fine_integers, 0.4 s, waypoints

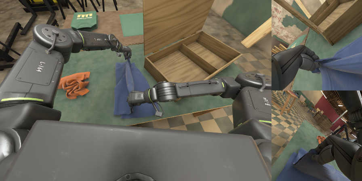R 272 39 150, 1 27 -96, 2 96 27, 0, tips 12 30 104, 18 40 105, 3 37 105, -11 39 102, -23 40 92. L 666 103 99, 4 -4 -100, -64 77 -6, 0, tips 13 -35 104, 18 -47 106, 5 -47 106, -11 -40 103, -23 -42 92. Base. Head 4 62. Camera 118 4 606, 46 3 -88, 7 -100 0
27229,3919,15028,302,31064,4334,0,1228,2969,10366,1825,3991,10479,316,3732,10470,-1057,3867,10232,-2271,4028,9214,66561,10271,9896,-10599,29333,-797,0,1297,-3535,10439,1774,-4741,10553,475,-4683,10613,-1078,-3985,10261,-2323,-4150,9225,0,0,0,692,10833

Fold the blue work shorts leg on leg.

28017,245,11655,-672,31177,3972,0,2017,7272,7370,1306,1426,8817,543,2490,9683,-1053,3849,10223,-2262,4025,9214,66685,9548,9069,-11233,29034,-917,0,2049,-7864,7056,1590,-2109,9049,408,-3071,9775,-1070,-3949,10246,-2332,-4154,9225,-2,9,-3,680,10828
